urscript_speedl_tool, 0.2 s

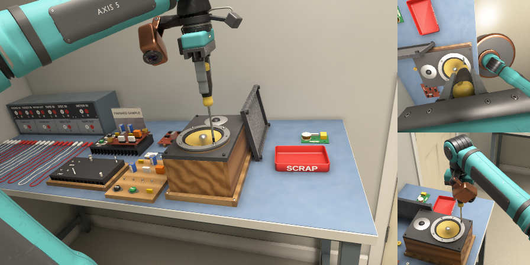R -9 166 616, 0 100 -1, -24 -1 -97, 32. Camera 476, -6 42 91, 99 15 0

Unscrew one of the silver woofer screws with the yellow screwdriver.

speedl(in_tool([0.004, -0.020, -0.062, 0.01, -0.02, 0.52]), a=5)
rq_move(203)
